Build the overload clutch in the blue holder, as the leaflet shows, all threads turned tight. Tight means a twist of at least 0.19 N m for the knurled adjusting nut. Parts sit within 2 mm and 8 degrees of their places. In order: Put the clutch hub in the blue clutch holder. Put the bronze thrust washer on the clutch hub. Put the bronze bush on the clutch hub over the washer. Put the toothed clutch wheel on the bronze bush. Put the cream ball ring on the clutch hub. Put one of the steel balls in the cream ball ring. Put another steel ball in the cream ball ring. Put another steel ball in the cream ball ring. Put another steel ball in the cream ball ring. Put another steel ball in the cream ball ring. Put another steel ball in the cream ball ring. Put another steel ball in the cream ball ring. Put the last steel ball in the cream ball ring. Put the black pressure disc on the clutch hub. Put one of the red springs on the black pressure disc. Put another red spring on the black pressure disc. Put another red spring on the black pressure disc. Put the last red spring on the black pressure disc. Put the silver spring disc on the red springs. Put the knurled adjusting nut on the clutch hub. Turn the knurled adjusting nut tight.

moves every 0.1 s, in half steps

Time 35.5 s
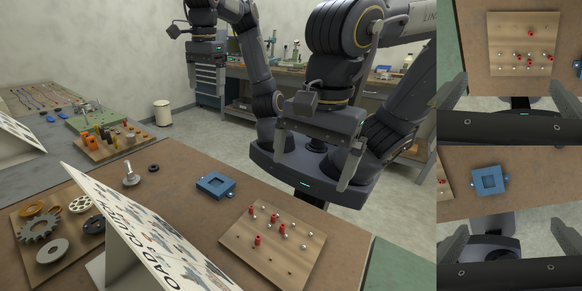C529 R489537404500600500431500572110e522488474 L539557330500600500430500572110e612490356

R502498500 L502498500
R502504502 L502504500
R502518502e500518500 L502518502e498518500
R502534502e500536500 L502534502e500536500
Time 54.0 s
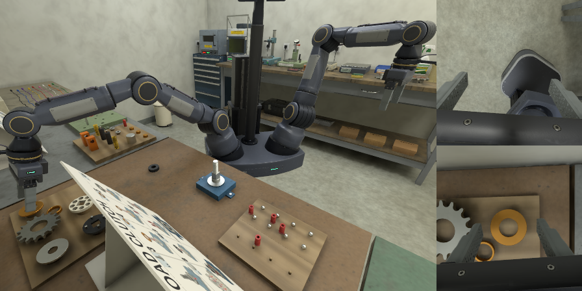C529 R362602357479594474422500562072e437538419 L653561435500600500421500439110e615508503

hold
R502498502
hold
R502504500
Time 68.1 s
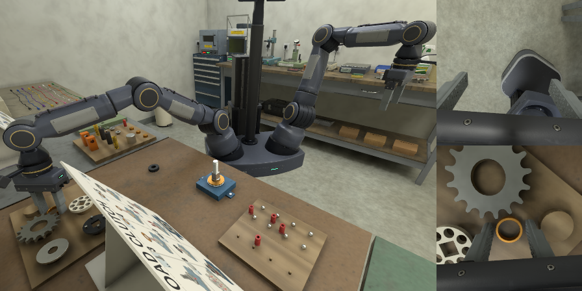C529 R378611358500599487400500501043e438541415 L653561435500600500421500439110e615508503

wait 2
R502498502
hold
R502498502498500500486
hold
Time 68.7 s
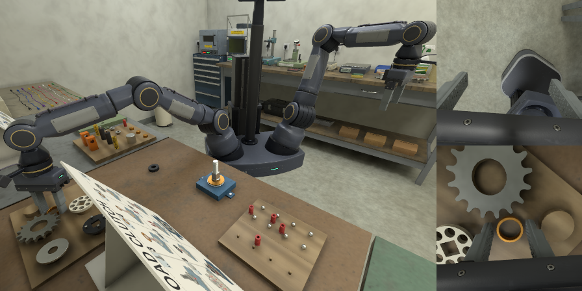C529 R379610358500599486400500501043e438541415 L653561435500600500421500439110e615508503

hold
hold
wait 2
R502492502500500500494
R507470504
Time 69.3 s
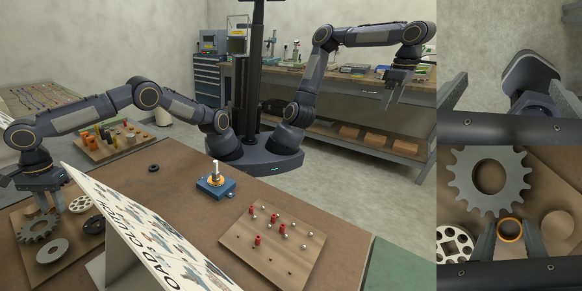C529 R379610358500599486400500501034e438541415 L653561435500600500421500439110e615508503

R517448506
R548446514
R581458521
R597468525
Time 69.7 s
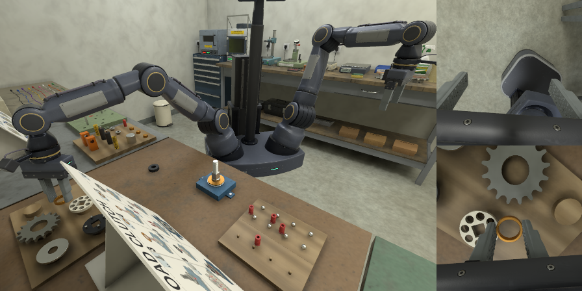C529 R389600360500599486400500502034e446529421 L653561435500600500421500439110e615508503

R601476525
R601480525
R604478528
R602478528
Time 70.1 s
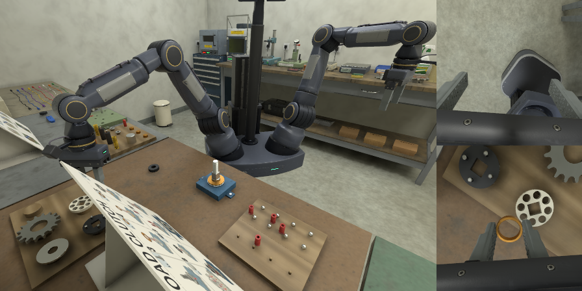C529 R411596366500599486400500502034e457515433 L653561435500600500421500439110e615508503

R601480525
R603480526
R601480525
R599480525
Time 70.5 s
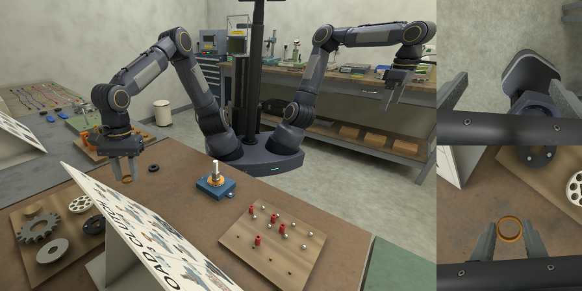C529 R434591371500599486400500502034e462508448 L653561435500600500421500439110e615508503

R601480525
R599482525
R603480526
R603480526
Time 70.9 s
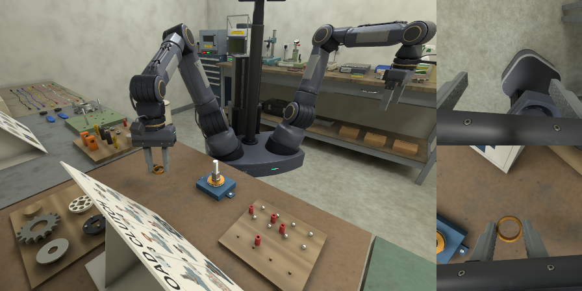C529 R456587377500599486400500502034e463506459 L653561435500600500421500439110e615508503

R600480527
R601480525
R599482525
R599482525
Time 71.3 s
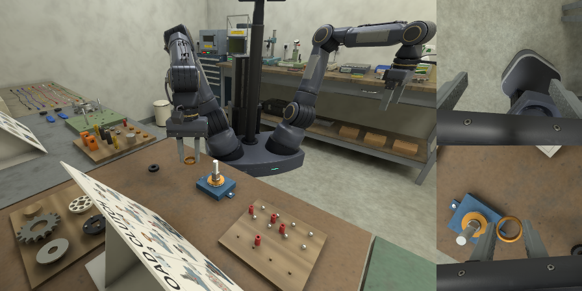C529 R479583382500599486400500502034e462507464 L653561435500600500421500439110e615508503

R595484524
R572500517
R543518511
R519516506
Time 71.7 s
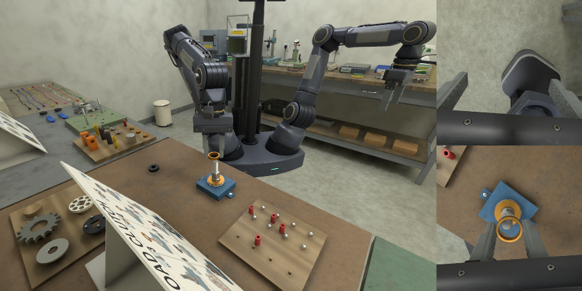C529 R495583386500599486400500502034e462507462 L653561435500600500421500439110e615508503

hold
hold
hold
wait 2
R498500500
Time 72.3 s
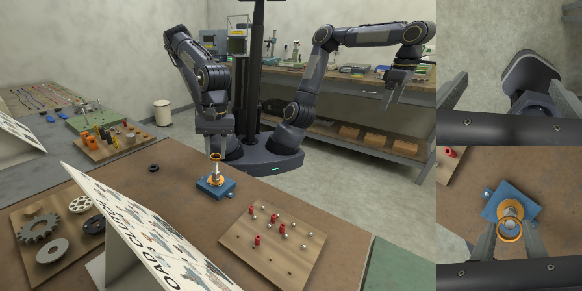C529 R495584386500599486400500502034e462507462 L653561435500600500421500439110e615508503

hold
hold
hold
R500502502
R498504502502502500500
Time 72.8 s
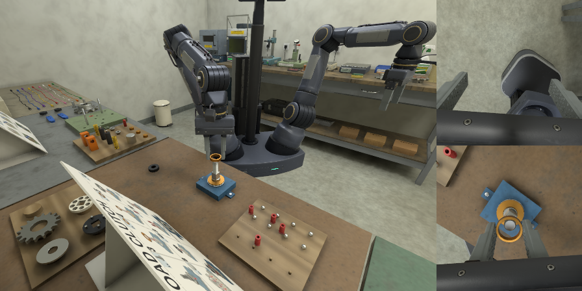C529 R495585386500599487400500502034e462507462 L653561435500600500421500439110e615508503

R498506502
R500510502500500500500
R500518502
R498526502
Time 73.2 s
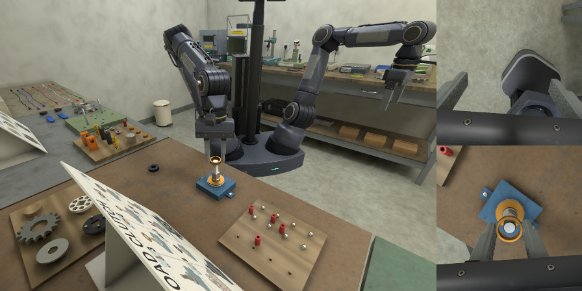C529 R495588386500599487400500502034e462507461 L653561435500600500421500439110e615508503

R500534500
R500538500
R500536502
R500530502
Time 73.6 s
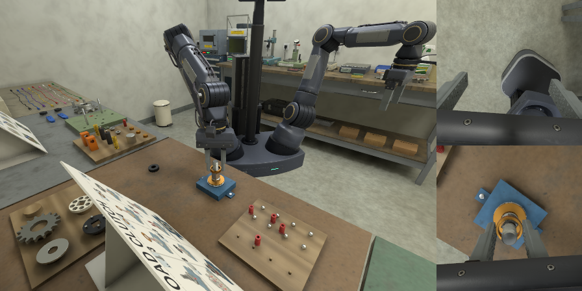C529 R495595386500599487400500502034e463506458 L653561435500600500421500439110e615508503

R500526502
R498524502
R498520502
R500516502
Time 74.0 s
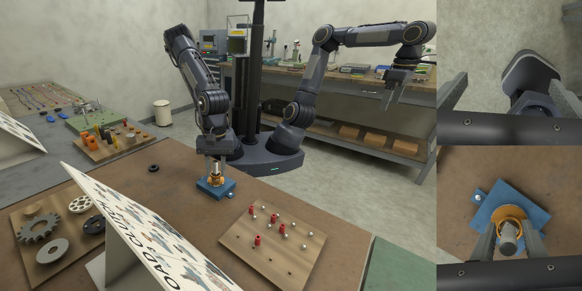C529 R495601386500599487400500502034e464506456 L653561435500600500421500439110e615508503

R500512500
R500510500
R500510502
R500508502
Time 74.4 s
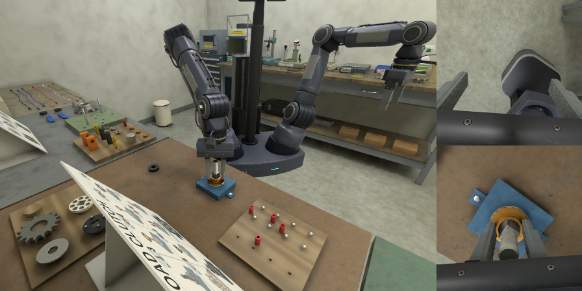C529 R495603386500599487400500502034e464506454 L653561435500600500421500439110e615508503

R500504502
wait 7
R500498502500500500540
R500498502500500500540
R500498502500500500540
R500500502500500500540
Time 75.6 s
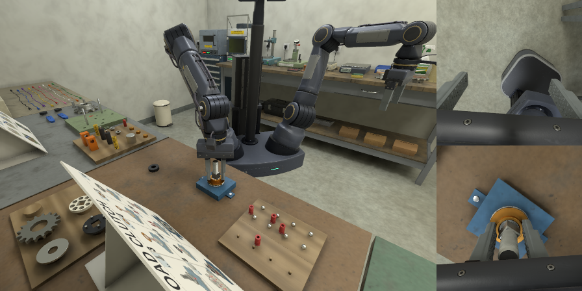C529 R495604386500599487400500502039e464506454 L653561435500600500421500439110e615508503

R500500502500500500540
R500500502500500500540
R500498502500500500532
hold
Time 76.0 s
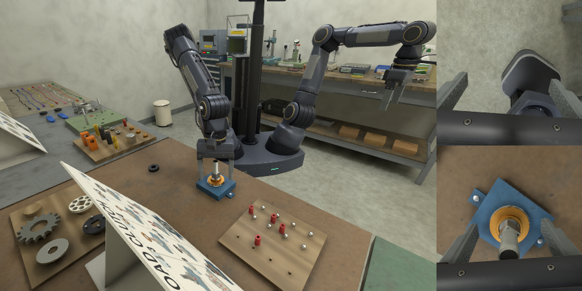C529 R495604386500599487400500502091e464506454 L653561435500600500421500439110e615508503

hold
hold
R500484500
R500458502
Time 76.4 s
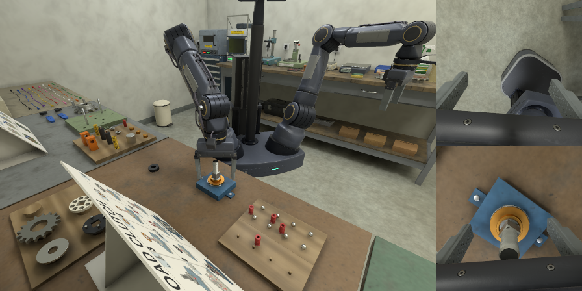C529 R495603386500599487400500502100e464506454 L653561435500600500421500439110e615508503

R500436502
R498422502
R490418498
R479416492
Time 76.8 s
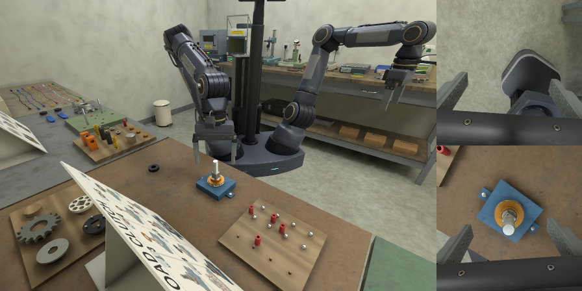C529 R494587386500599487400500502100e462507461 L653561435500600500421500439110e615508503

R459434483498502502500
R430462473
R411490467496502499500
R404508463496504499500
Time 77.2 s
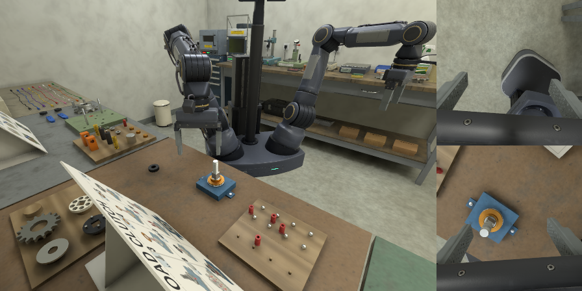C529 R481577380500599485400500503100e462507464 L653561435500600500421500439110e615508503

R402518463496504501500
R400520462495502503500
R402520463494502501500
R404520463494504501500
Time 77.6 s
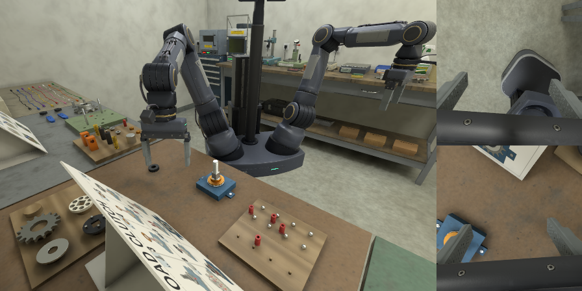C529 R459582372499598482400500505100e463506459 L653561435500600500421500439110e615508503

R405520464496504501500
R402520461496504501500
R404518463494502501500
R404518463494502501500
